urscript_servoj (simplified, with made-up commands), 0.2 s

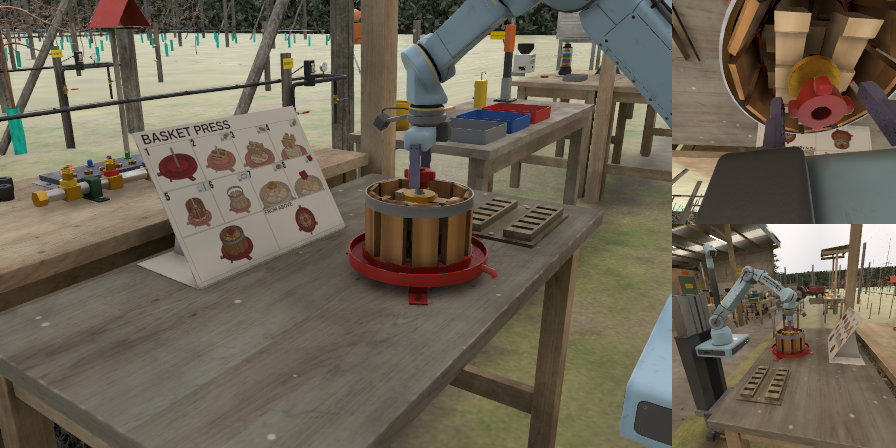R joints -14 38 -32 90 3 68 122, 607 -67 984, 0 -1 -100, -26 96 -1, 72. Torso joints 505. Base. Camera 93 908 1256, 56 -76 -32, -81 -59 -1
servoj([-0.2389, 0.6688, -0.5606, 1.5681, 0.0553, 1.1943, 2.1207])
rq_move(0)
set_torso([0.505])
set_base([0.000, 0.000, 0.0000])

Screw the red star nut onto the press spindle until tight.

servoj([-0.1623, 0.6705, -0.4252, 1.5115, -0.0403, 1.2018, 1.7417])
set_base([0.000, 0.000, -0.0001])
